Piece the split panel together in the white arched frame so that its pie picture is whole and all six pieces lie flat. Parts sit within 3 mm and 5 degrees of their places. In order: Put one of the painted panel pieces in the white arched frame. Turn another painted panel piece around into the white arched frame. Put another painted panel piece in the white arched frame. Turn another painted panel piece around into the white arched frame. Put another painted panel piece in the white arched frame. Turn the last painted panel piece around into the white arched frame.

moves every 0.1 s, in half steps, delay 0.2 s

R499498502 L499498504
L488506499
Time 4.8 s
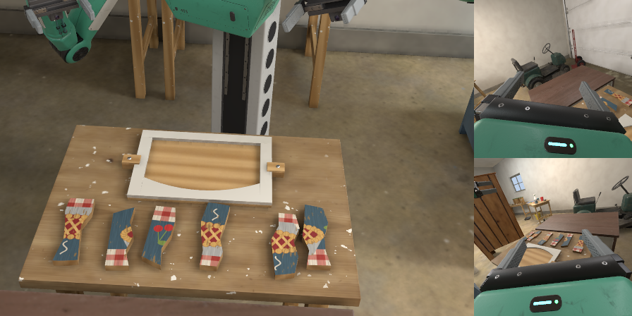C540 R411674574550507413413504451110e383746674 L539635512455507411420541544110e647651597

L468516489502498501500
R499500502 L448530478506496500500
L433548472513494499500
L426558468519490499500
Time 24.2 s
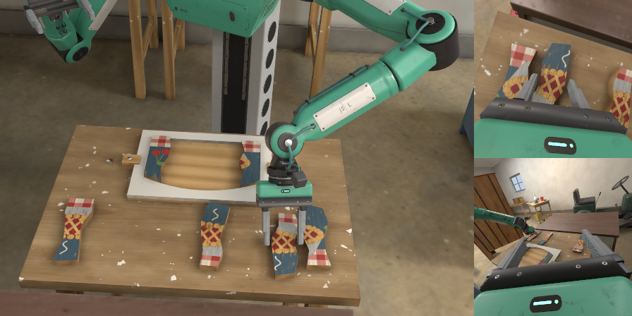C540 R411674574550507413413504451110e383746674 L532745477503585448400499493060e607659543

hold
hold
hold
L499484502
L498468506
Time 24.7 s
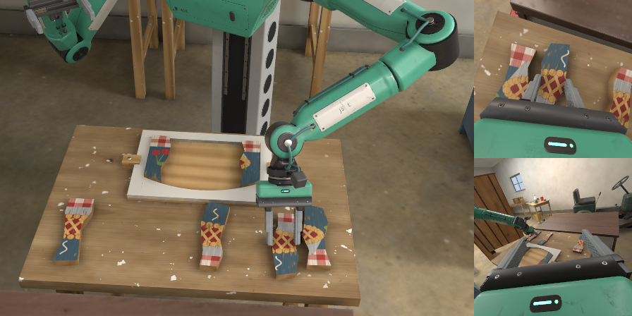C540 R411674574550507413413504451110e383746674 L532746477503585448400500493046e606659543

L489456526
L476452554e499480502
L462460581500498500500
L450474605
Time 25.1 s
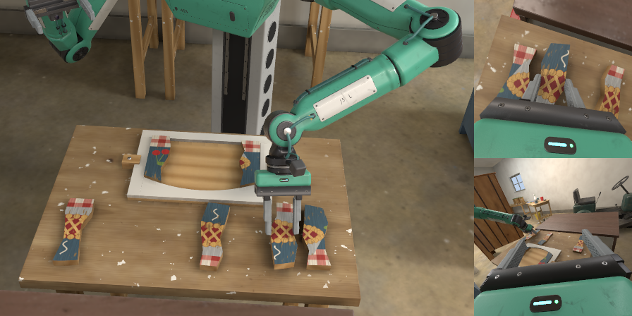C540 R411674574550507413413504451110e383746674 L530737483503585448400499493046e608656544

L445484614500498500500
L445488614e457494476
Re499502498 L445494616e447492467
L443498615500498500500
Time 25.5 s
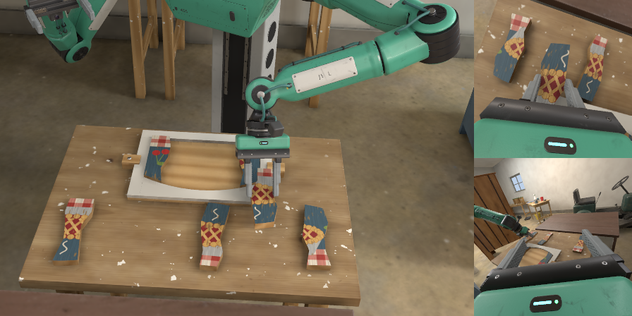C540 R411674574550507413413504451110e383747674 L519733507504585447400499492046e603654541

L445502616
L449512609502498501500
L463522579
L478528544
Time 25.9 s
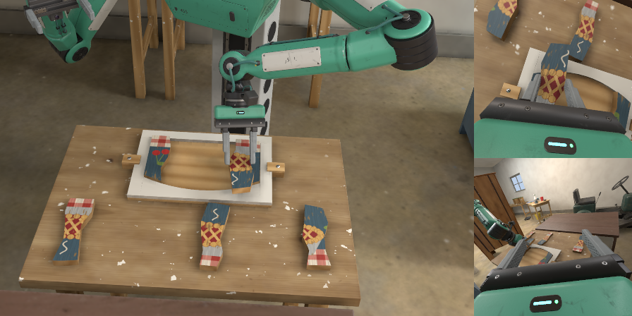C540 R411674574550507413413505451110e383746674 L507734532505585448400499490046e587656533

L492520521
hold
hold
L499498502
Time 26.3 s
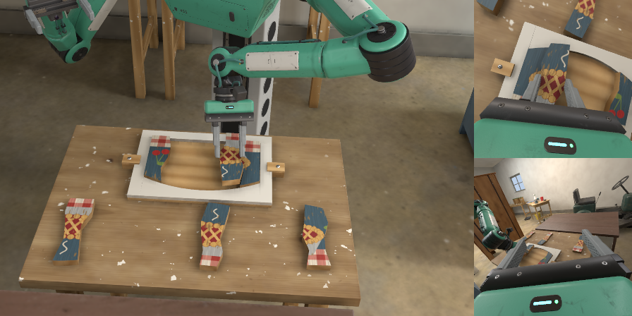C540 R411674574550507413413505451110e383746674 L504738538505585448401499490046e581659531

hold
L500502500
L502506501
L501512502501500498500
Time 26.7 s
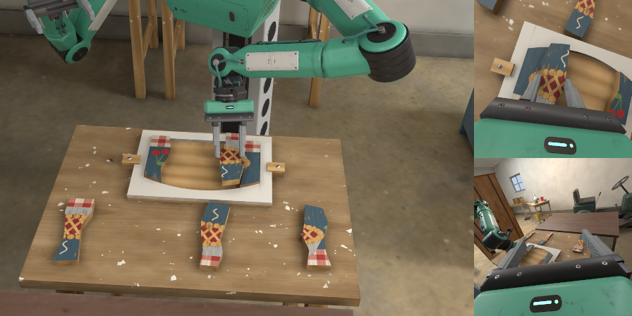C540 R411674574550507413413505451110e383746674 L504739538505585448401499490046e581659531

L501516502
L499514502
L499508502e492500498
L501502502
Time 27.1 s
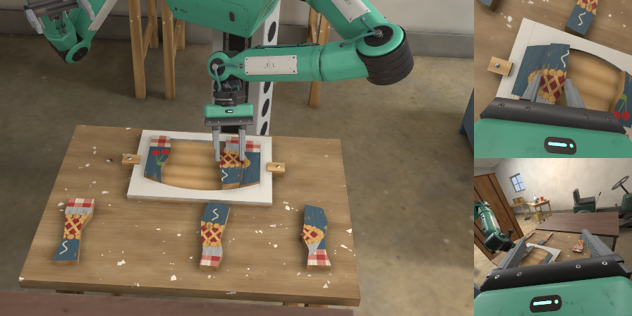C540 R411674574550507413413505451110e383746674 L504742538505586448401500490046e579661530

L501500502500500500510
L501498502500500500508
hold
L500498500
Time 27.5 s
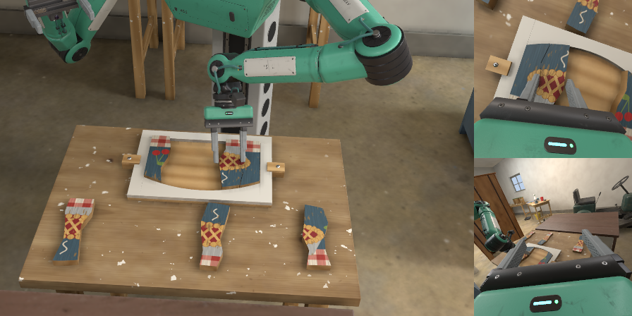C540 R411674574550507413413505451110e383746674 L504743538506586448401500490054e579661530

hold
hold
hold
L501486502
L504472499
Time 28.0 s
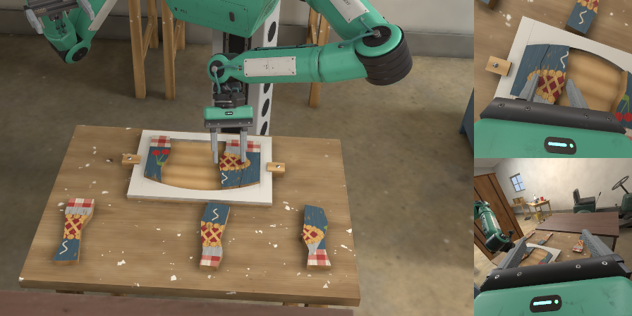C540 R411674574550507413413505451110e383746674 L504742538506586448401500490054e579661530

L517468484499504502500
L533470461498506501503
L553478440498510499500
L567488425500514500503
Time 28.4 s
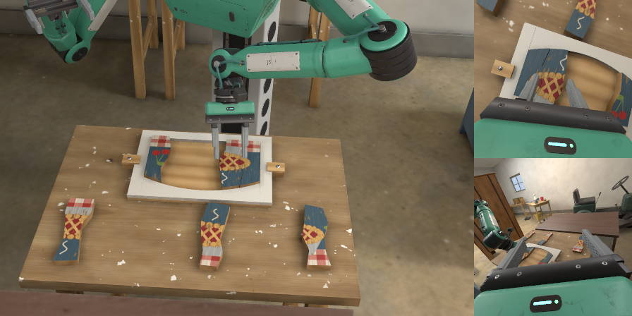C540 R411674574550507413413505451110e383746674 L506737535504585448400500492054e587657533

L573494418500516500500
L571498419500514500500e590496559
L572500415498514499500
L569502419498516499500
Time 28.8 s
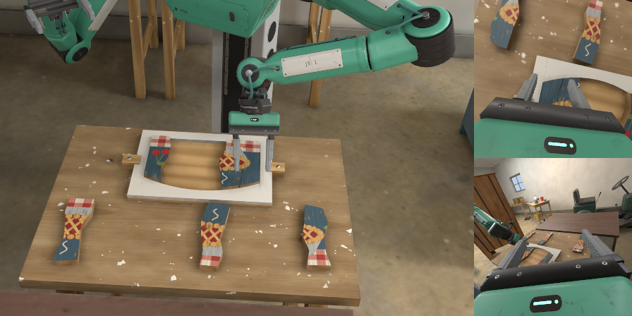C540 R411674574550507413413504451110e383746674 L521735518499585448400500502060e611656546

L571504419500516500500e559522553
L571504419500514500500
L568508421498514499500
L562510427498514499500
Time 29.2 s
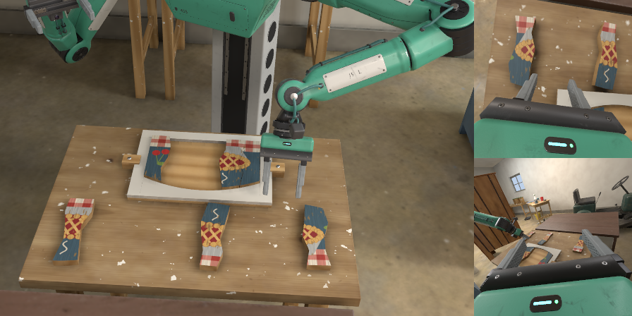C540 R411674574550507413413505451110e383747674 L534736501493585448401499513060e622658555

L546518450498510499500
L526520472
L509512490500502500500
hold
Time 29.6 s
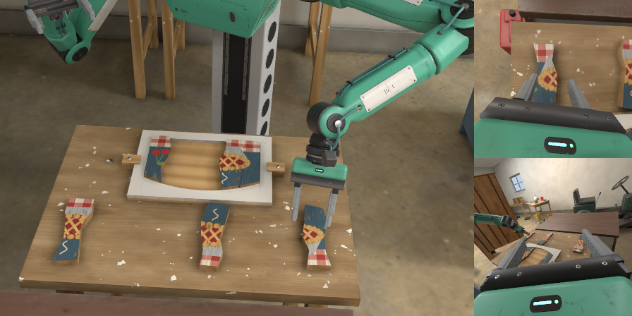C540 R411674574550507413413504451110e383747674 L548740485488585449403499522060e627661561

L499498504
hold
L499500502
L499508502
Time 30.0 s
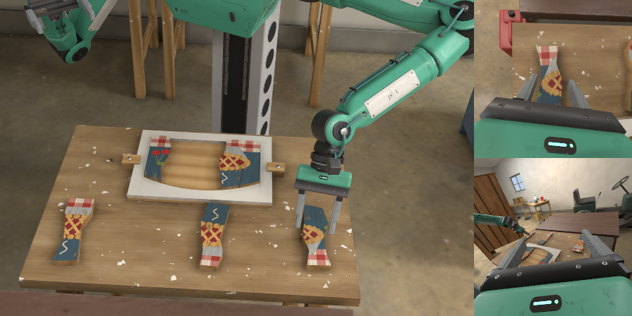C540 R411674574550507413413504451110e383747674 L549741484487585449403499523060e627661561

L499516504
L501516504
L499512502498500499500
L499506502
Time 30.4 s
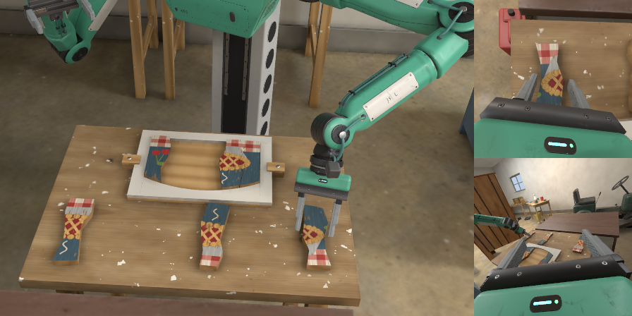C540 R411674574550507413413504451110e383747674 L549744484487585449403499523060e627661560

hold
hold
L499498502500500500477
hold
hold
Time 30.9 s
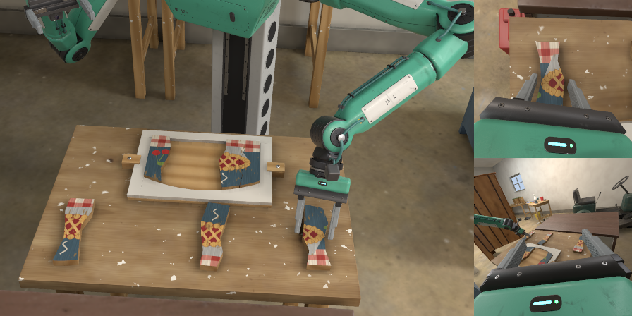C540 R411674574550507413413504451110e383747674 L549745484488585448403500523060e626662560

hold
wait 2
L499484502
L497468503500498500500
L487460511500484500500
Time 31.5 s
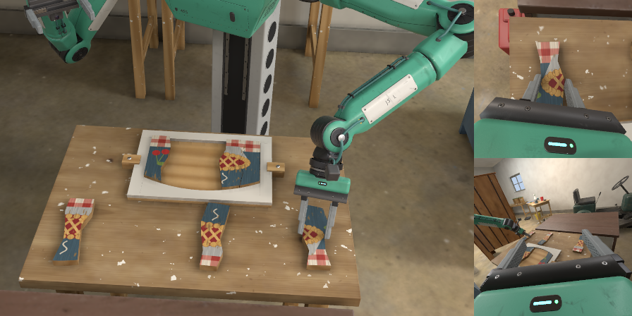C540 R411674574550507413413504451110e383747674 L549745484488585448403500523046e627662560

L472458521500466500500
L450466534498440499500
L433476549498418499500
L426484555500408500500
